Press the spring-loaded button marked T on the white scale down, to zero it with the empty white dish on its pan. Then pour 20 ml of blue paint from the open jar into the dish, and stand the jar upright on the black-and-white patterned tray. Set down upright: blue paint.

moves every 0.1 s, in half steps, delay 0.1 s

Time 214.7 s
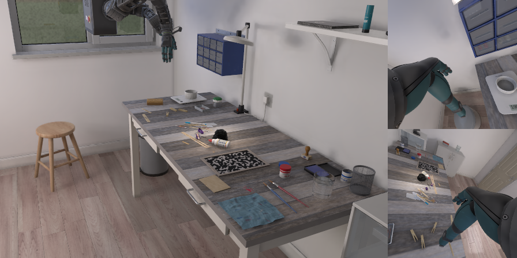C522 R464607799510599499492500400096t515488623i521606624m504606625r487607622e441506757 L457608894504600496430500429096t515512623i521394624m504394625r487393622e401547961

hold
R500504500 L500504500
R500512500e500512500 L500512500e500512500
R500522500e499524499 L500522500e500524500
R499534499e499536499 L500534500e500536500
R500542500e501540501 L500542500e500540500
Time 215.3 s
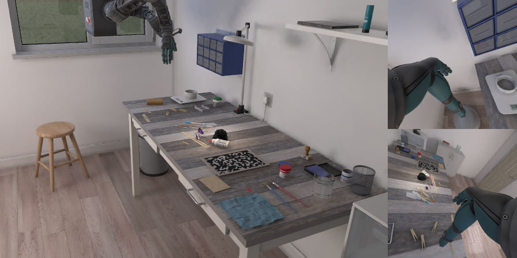C522 R464611799510599499492500400096t515488623i521606624m504606625r487607622e441510757 L457612894504600496430500429096t515512623i521394624m504394625r487393622e401551961

R500552500e504546504 L500554500e500548500
R500554500e504548504 L500556500e500550500
R500550500e501548501 L500550500e500548500
R500548500e500548500 L500546500e500546500
R500546500e500546500 L500544500e500546500
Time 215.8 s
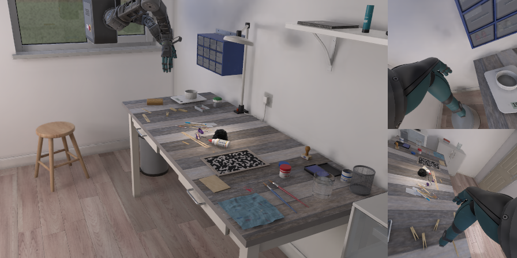C522 R464624799510599499492500400096t515488623i521606624m504606625r487607622e442522758 L457626894504600496430500429096t515512623i521394624m504394625r487393622e401564961

R500546500e500546500 L500546500e500546500
R500544500e500546500 L500544500e500546500
R500542500e499544499 L500542500e500544500
R500542500e499542499 L500542500e500542500
R500544500e500544500 L500544500e500544500
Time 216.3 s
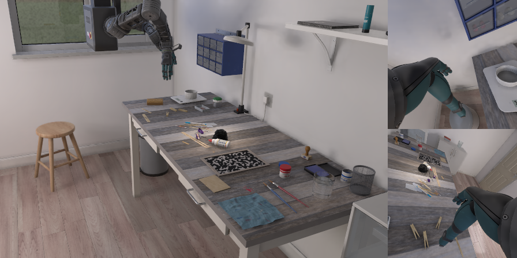C522 R464636799510599499492500400096t515488623i521606624m504606625r487607622e442534758 L457637894504600496430500429096t515512623i521394624m504394625r487393622e401575961

R500544500e500544500 L500544500e500544500
R500544500e500544500 L500544500e500544500
R500542500e499544499 L500542500e500544500
R500544500e500544500 L500544500e500544500
R499544501e500544500 L500544500e500544500
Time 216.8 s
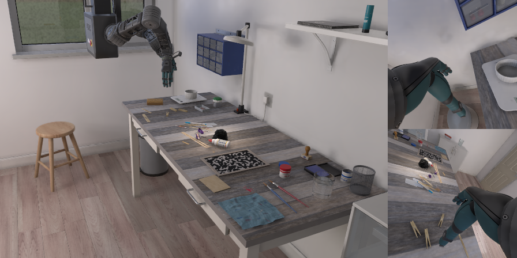C522 R464647799510600499492500400096t515488623i521606624m504606625r487607622e442545758 L457649894504600496430500429096t515512623i521394624m504394625r487393622e401587961

R500544500e500544500 L500544500e500544500
R500538500e497542497 L500538500e500542500
R500530500e493538495 L500530500e499536501
R500518500e493526495 L500518500e500524503
hold
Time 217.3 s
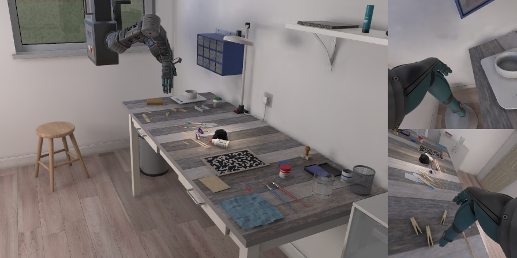C522 R464656799510600499492500400096t515488623i521606624m504606625r487607622e441555757 L457657894504600496430500429096t515512623i521394624m504394625r487393622e401596961

hold
hold
hold
hold
Lt501500500i500499500
Lt524485503i501491496m500495499r500499500
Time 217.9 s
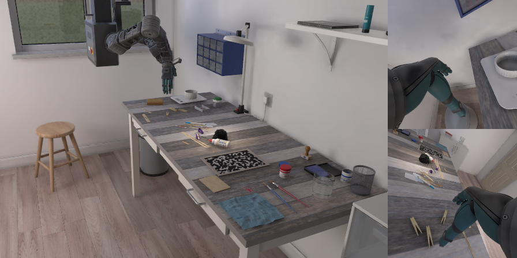C522 R464656799510599499492500400096t515488623i521606624m504606625r487607622e441555757 L457657894504600496430500429096t515512623i521394624m504394625r487393622e401596961

Lt552455494i502480490m500483497r499490497
Lt557427475i505465476m500470490r498480491
Lt528413457i505469475m500463481r496475486
Lt493428458i503483484m500473482r496475482
Lt479458475
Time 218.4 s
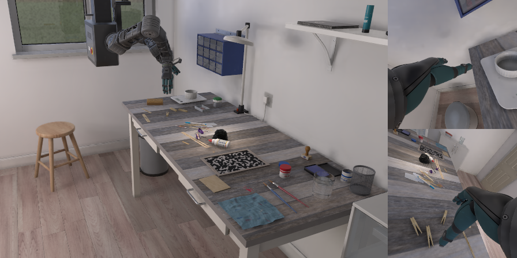C522 R464656799510599499492500400096t515488623i521606624m504606625r487607622e441555757 L457657894504600496430500429045t576415585i526358599m504352608r484365607e401596961

Lt485484492i500501501r499496496
Lt494500502i495516515m500511509r500505504
Lt494514510i490546528m500554522r501534518
Lt487529512i491575526m501594499r505580507
Lt475540505i497574511m502588465r507590467
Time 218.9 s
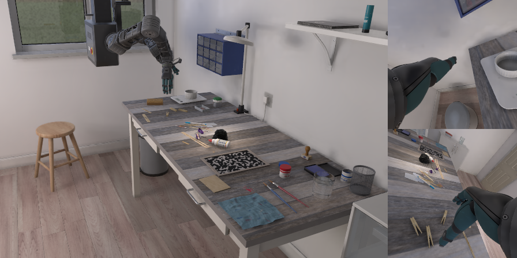C522 R464656799510599499492500400096t515488623i521606624m504606625r487607622e441555757 L457657894504600496430500429000t553413587i517402626m504408625r485401620e401596961

Lt470541496i500546500m502548450r505559448
Lt478529493i500516497r502518460
Lt489513495i500503499m501502489
Lt494505498i500503499m500501497r500500495
L500502497t497503498i501504499
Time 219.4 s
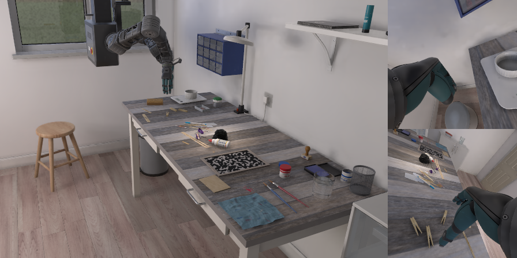C522 R464656799510599499492500400096t515488623i521606624m504606625r487607622e441555757 L457657894504600496430500429000t523454582i517448626m506456575r490460567e401596961

L502506485497504494500i501504499
L504510469498508489500t499501499i500503499
L505514449495514483500i500501500
L507518437494518476500
L509520427491520473500e512518472
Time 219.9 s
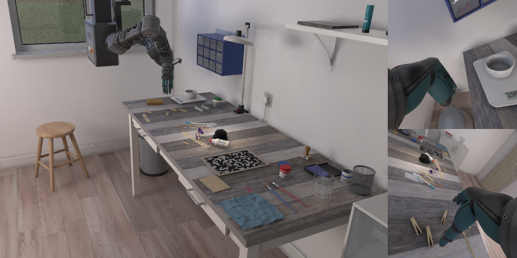C522 R464656799510599499492500400096t515488623i521606624m504606625r487607622e441555757 L459660885515599492424506435000t521456580i517451625m506457574r490460566e403599958

L510524423491522470500e516516464
L512524421491522470500e514518465
L512526424491522470500e513524461
L512526427490522471500e510526464
L514530430490522471500e509528462
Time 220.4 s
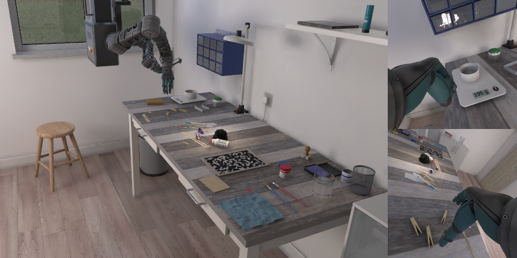C522 R464656799510599499492500400096t515488623i521606624m504606625r487607622e441555757 L462666865537591479417522449000t521456580i517452625m506457574r490460566e407605948

L518532434491522470500e501544466
L521534440491520470500e490566474
L522536450491518473500e481574482
L523536463492516477500e479566486
L521530475495514483500e482548492
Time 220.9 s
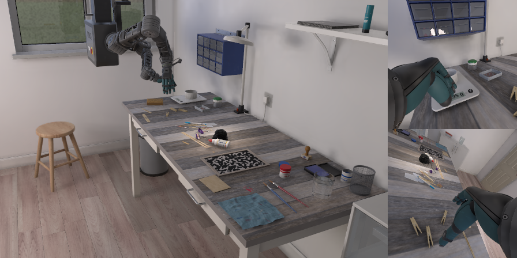C522 R464656799510599499492500400096t515488623i521606624m504606625r487607622e441555757 L468674850552578465416539462000t521456580i517452625m506457574r490460566e404619941

L516522488498510489500e486532497
L509510498497504494500
L503504500
hold
hold
L512504492e495516491
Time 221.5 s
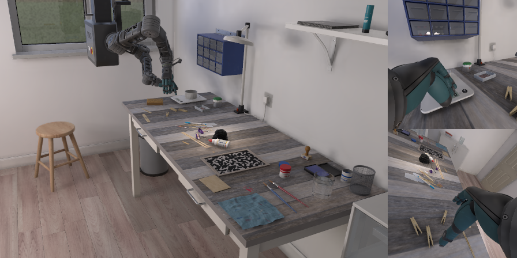C522 R464656799510599499492500400096t515488623i521606624m504606625r487607622e441555757 L471677848555574462417543464000t521456580i517452625m506457574r490460566e402623941

L526510484e488532481
L541518473e484546465
L548522469e482550454
L544532474e479550454
L529538481e478544461
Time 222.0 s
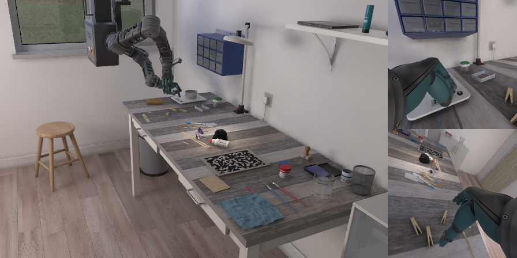C522 R464656799510599499492500400096t515488623i521606624m504606625r487607622e441555757 L479681842555575462417543464000t521456580i517452625m506457574r490460566e398634932

L514536492e478536474
L503528497e481526485
L500522500e483522491
L499524501e485520492
L499526501501500501500
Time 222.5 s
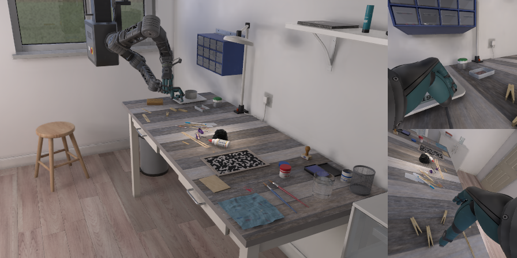C522 R465656799510599499492500400096t515488623i521606624m504606625r487607622e441555757 L482687840555574461417543464000t521456580i518452625m506457574r490460566e394641928

L499522501i499501500
L499506501e492510497
L497484503501498504500e483518502
L487452509496494504500e473528512
L478422517489490502500e475522523
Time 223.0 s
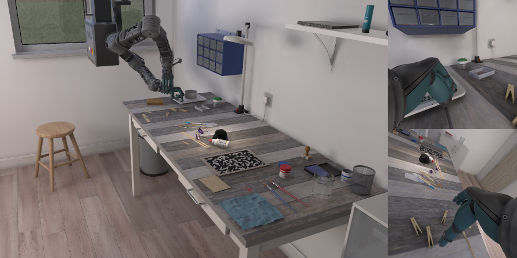C522 R464656799510599499492500400096t515488623i521606624m504606625r487607622e441555757 L482685840555575462417543464000t521456580i517452625m506457574r490460566e391644929

L465412527481482503500e477514532
L456412532477476505500e478512529
L451420532474476505500e478514523
L453428529476478503500e478514517
L465446524481482503500e484512509
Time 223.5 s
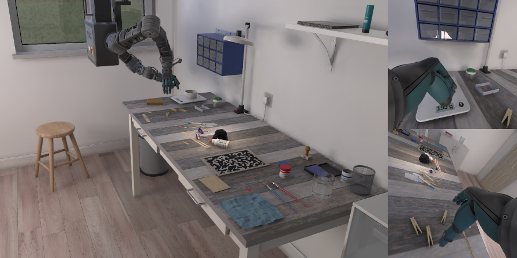C522 R464656799510600499492500400096t515488623i521606624m504606625r487607622e441555757 L472663847559569458423531444000t521456580i517452624m506457574r490460566e385648936

L477462516487488504500e490508504
L488482508493494501500
hold
hold
hold
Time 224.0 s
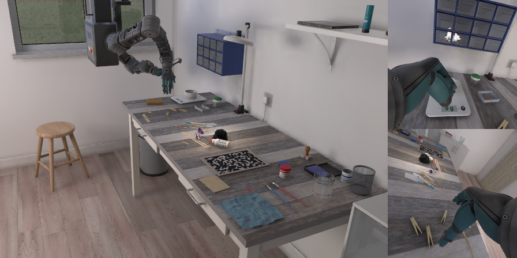C522 R464656799510599499492500400096t515488623i521606624m504606625r487607622e441555757 L467656850561567457427525436000t521456580i517452624m506457574r490460566e383649936

B500499500
B500497499
B500493499
B500489498
B500484498
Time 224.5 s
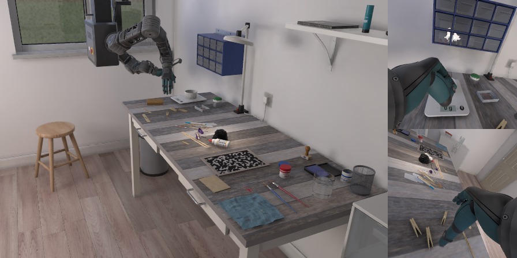C522 R465656797510600499492500400096t515488623i521606624m504606625r487607622e442555756 L468656849561567457427525436000t521456580i517452624m506457574r490460566e384649935

B500480497
B500477496
B500473496
B500470495
B501466495
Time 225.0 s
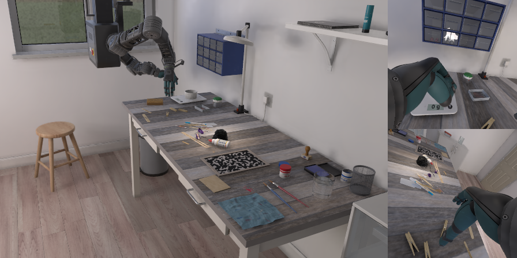C522 R469656786510600499491500400096t515488623i521606624m504606625r487607622e445555745 L473656837560567456426525437000t521456580i517452624m506457574r490460566e389649925

B501462494
B501458493
B501455493
B501452492
B501449492
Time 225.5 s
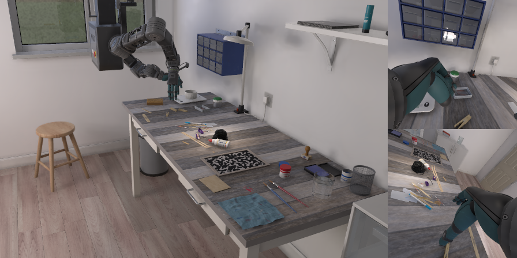C522 R477656761510599499488500401096t515488623i521606624m504606625r487607622e453555720 L483656812559567455425525439000t521456580i517452624m506457574r490460566e402649902

B502446491
B503443491
B504440491
B504438490
B504435490
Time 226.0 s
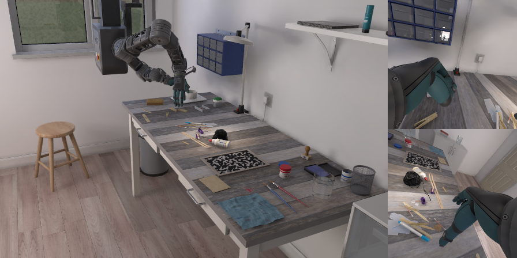C522 R488656731510599498485500401096t515488623i521606624m504606625r487607622e462555690 L495656782558567453423525442000t521456580i517452624m506457574r490460566e417649873

L499500499 B505433489
B506431489
B506429489
B507427489
B508425488
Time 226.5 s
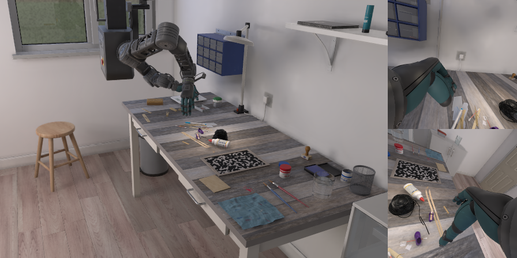C522 R500656694510600498481500402096t515488623i521606624m504606625r487607622e473555655 L509656744556567451421525445000t521456580i517452624m506457574r490460566e435649839

B508424488
B509423488
B510422488
B511421487
B512421487
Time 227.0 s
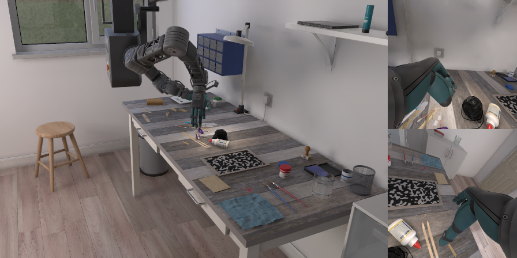C522 R514656652510599497477500403096t515488623i521606624m504606625r487607622e485555615 L525656702553567448418525448000t521456580i517452624m506457574r490460566e456649801

B513421487
B513421488
B514421488
B515421487
B515421487
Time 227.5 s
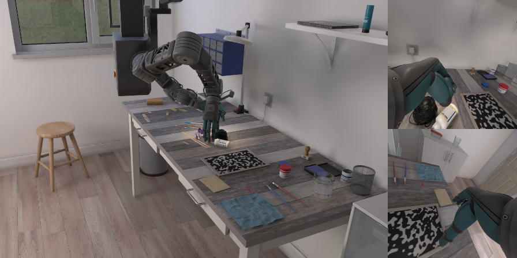C522 R527656614510599497473500404096t515488623i521606624m504606625r487607622e495555582 L540656664551567446416525452000t521456580i517452624m506457574r490460566e472649769

B516422487
B517424488
B517425488
B517426488
B517428488
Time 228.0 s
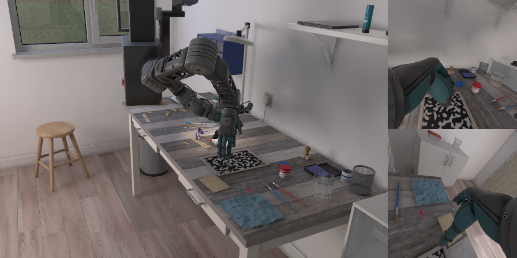C522 R541656573510599497468500405096t515488623i521606624m504606625r487607622e507555542 L556656622549567444414525455000t521456580i517452624m506457574r490460566e493649730

B518430489
B518431489
B518433489
B518436489
B518438490
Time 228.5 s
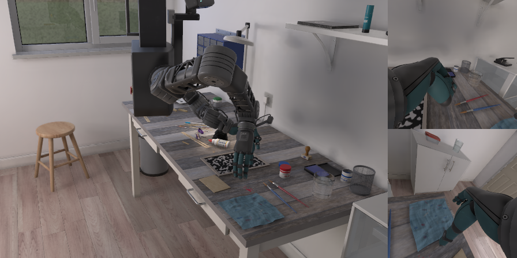C522 R554656532509599496464500407096t515488623i521606624m504606625r487607622e520555499 L571656580546567442412525459000t521456580i517452624m506457574r490460566e515649687

B517441490
B517443491
B517446491
B516449492
B515453492
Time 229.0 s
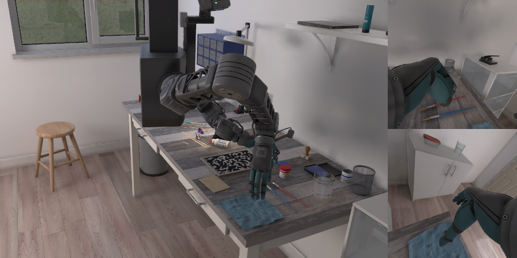C522 R564656502509599496461500408096t515488623i521606624m504606625r487607622e528555469 L582656549544567440411525462000t521456580i517452624m506457574r490460566e530649658

B515456492
B514459493
B513462494
B512465494
B511468494
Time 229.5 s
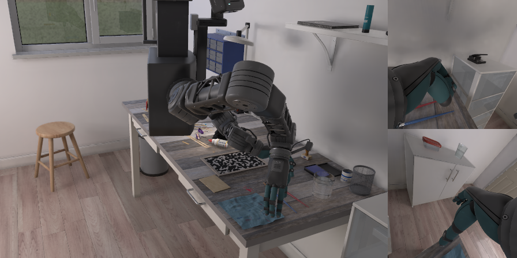C522 R570656480509599496459500409096t515488623i521606624m504606625r487607622e534555448 L590656527543567439410525464000t521456580i517452624m506457574r490460566e540649636

B510472495
B509476496
B508480497
B506483497
B505487498
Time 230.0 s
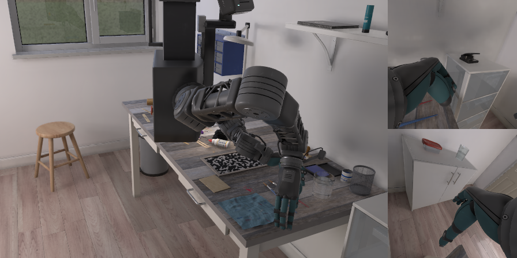C522 R575656467509599496457500410096t515488623i521606624m504606625r487607622e538555436 L595656514542567439410525466000t521456580i517452624m506457574r490460566e547649624

B504490498
B502494499
hold
hold
hold
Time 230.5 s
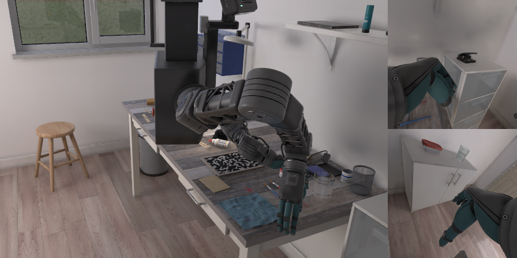C522 R575656464509600496457500410096t515488623i521606624m504606625r487607622e539555433 L596656511542567438409525466000t521456580i517452624m506457574r490460566e548649621

hold
hold
hold
hold
Li500499500
Lt499500509i499490503m500500505
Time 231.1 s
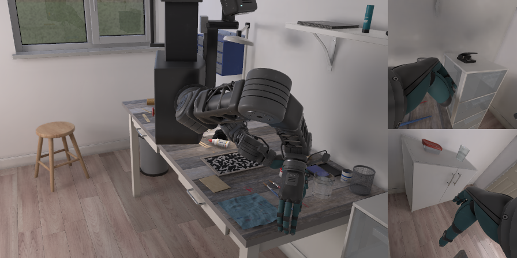C522 R575656464509599496457500410096t515488623i521606624m504606625r487607622e539555433 L596656511542567438409525466000t521456580i517452624m506457574r490460566e548649621

Lt498509530i500470505m499496523
Lt495533542i504454502m499474543
Lt495551531i504457497m500450542
Lt497543513i505472496m501443525
Lt499526500i504486496m501467507
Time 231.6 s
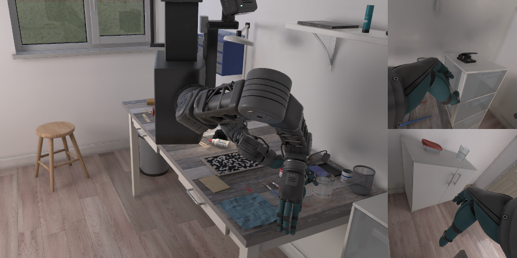C522 R575656464509599496457500410096t515488623i521606624m504606625r487607622e539555433 L596656511542567438409525466067t516495625i520404627m505421623r490460566e548649621

Lt500511498m501483500
hold
hold
hold
L508500514499498501500t500490501i500509501m500510500
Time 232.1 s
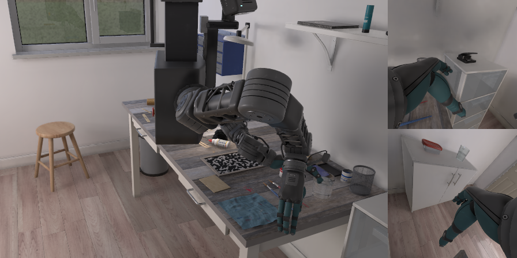C522 R575656464509599496457500410096t515488623i521606624m504606625r487607622e539555433 L596656511542567438409525466096t515512623i523394624m506394625r490460566e548649621

L518498535499496501500m500511500
L532498558498492504500i500508501m500505500
L541498574498490504500t499497501i500502501m500501500e501496554
L547498587497488506500t500499500i500502500m500502500e499492564
L550498593496486504500e497490568
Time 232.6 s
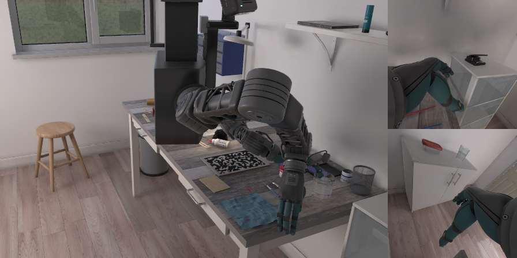C522 R575656464509599496457500410096t515488623i521606624m504606625r487607622e539555433 L605656526544567440411522459082t515502625i523405626m506403625r490460566e548649632

L553496596494486505500e493490566
L553496596497486506500e492488565
L553496596497486506500e490486560
L554498594497486506500e489484559
L553498596495486507500e489482556
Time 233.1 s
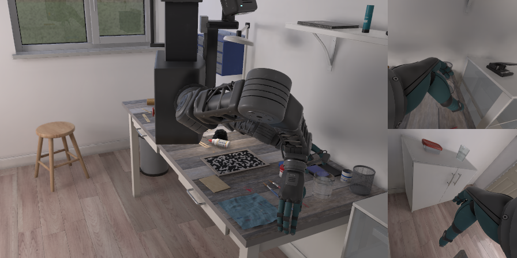C522 R575656464509599496457500410096t515488623i521606624m504606625r487607622e539555433 L617655548547567443416516449081t515501624i523406625m506405625r490460566e546646646

L553496596495486507500e489482553
L551496594497486506500e489480551
L551498594497486506500e488480546
L554500594497486506500e488478543
L556504593497486506500e491480538
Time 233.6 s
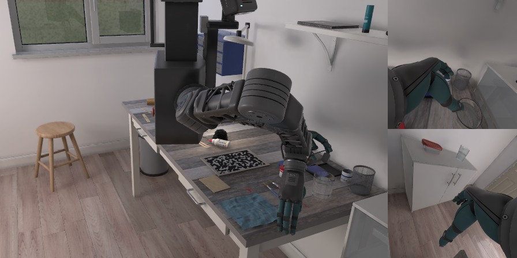C522 R575656464509600496457500410096t515488623i521606624m504606625r487607622e539555433 L632654575550568447422509438081t515501624i523406625m506405625r490460566e543640662

L561514587496486504500e495484527
L565526579494484505500e498490515
L568542565495484507500e506496497
L570556550497486506500e513502482
L565566530498490504500
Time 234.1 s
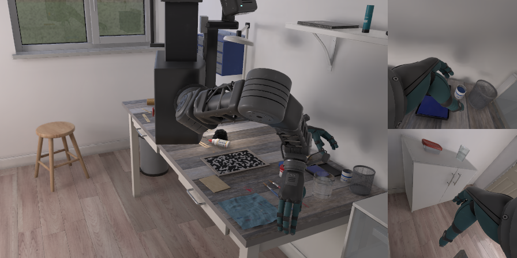C522 R575656464509599496457500410096t515488623i521606624m504606625r487607622e539555433 L650663594553569451431502428081t515501624i523406625m506405625r490460566e543638664

L556566514498492504500
L541554503499492501500
L527536500499494501500
L513520499
hold
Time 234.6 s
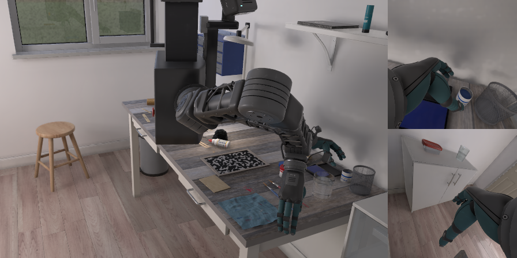C522 R575656464509599495457500410096t515488623i521606624m504606625r487607622e539555433 L660674595554569453435500424081t515501624i523406625m506405625r490460566e546640657

hold
hold
L505508493t500493500i500506500m500505500
L510516488
L516524479t500494500i500506500m500505500
L519528477t499494500i500506500m500505500
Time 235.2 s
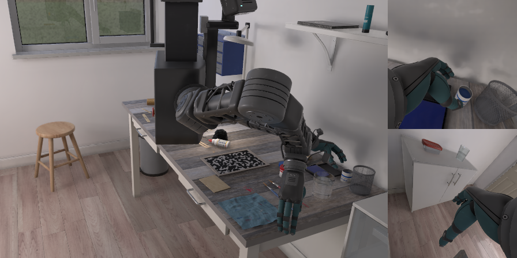C522 R575656464509599496457500410096t515488623i521606624m504606625r487607622e539555433 L662677593554569453435500424069t516495624i523412625m506410625r490460566e548641654

L521530478t499494500i500506500m500505500
L521528481t500495500i500505500m500505500
L519526482t500495500i500505500m500505500e515498472
L518524484t500496500i500505500m500505500
L516520488t500496500i500505500m500505500
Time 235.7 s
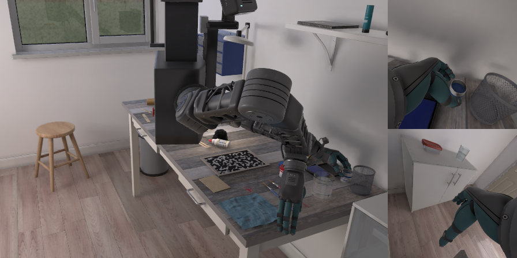C522 R575656464509599495457500410096t515488623i521606624m504606625r487607622e539555433 L667684588554569453435500424053t515487624i523420625m506418625r490460566e551642645

L512516489t500496500i500505500m500505500
L506510495t500496500i500505500m500505500
Lt500496500i500504500m500505500
Lt500496500i500504500m500505500
Lt500496500i500504500m500505500
